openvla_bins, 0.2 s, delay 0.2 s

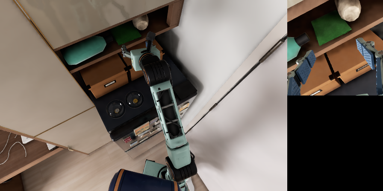R -32 -215 703, -25 -53 81, 96 -21 16, 94. Camera 2189, -1 -43 -90

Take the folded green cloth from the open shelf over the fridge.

125 125 132 130 129 125 173
